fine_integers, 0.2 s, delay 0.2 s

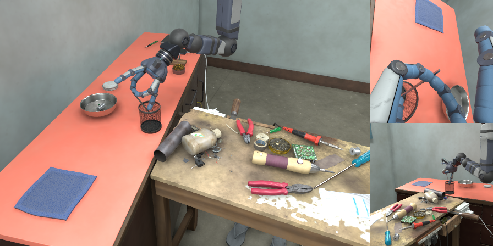R 398 -191 164, 73 -35 -59, -43 -90 0, 0, tips 0 -6 132, 92 0 145, 0 7 132, -94 0 144. Base. Camera 1117 301 667, -74 -32 -59, -39 92 0
39754,-19131,16390,25684,-5863,13042,0,0,-647,13232,9164,-25,14469,11,653,13216,-9360,15,14379,0,0,0

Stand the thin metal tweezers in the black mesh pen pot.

39704,-19116,14098,25681,-5867,13047,0,0,190,12570,9133,-25,14483,8,-698,12163,-9293,14,14413,-1,17,0
